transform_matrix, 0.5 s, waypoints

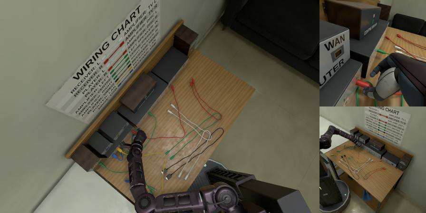R 326 -583 56, 23 -43 -87, -88 -48 0, 14, tips 12 20 104, 12 58 105, 6 36 58, -8 34 51, -18 33 46. Base. Camera 242 -401 1240, -9 -23 -97, -92 38 0
matrix: 0.421 -0.877 0.231 0.326 -0.766 -0.480 -0.427 -0.583 0.485 0.003 -0.874 0.056; gripper: 0.014; thumb: 0.012 0.020 0.104; index: 0.012 0.058 0.105; middle: 0.006 0.036 0.058; ring: -0.008 0.034 0.051; little: -0.018 0.033 0.046
base: 0.000 0.000 0.000

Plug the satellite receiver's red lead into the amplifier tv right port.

matrix: 0.435 -0.865 0.248 0.316 -0.750 -0.501 -0.431 -0.566 0.498 0.001 -0.867 0.084; gripper: 0.012; thumb: 0.012 0.022 0.104; index: 0.012 0.057 0.105; middle: 0.005 0.036 0.061; ring: -0.008 0.034 0.054; little: -0.017 0.032 0.048
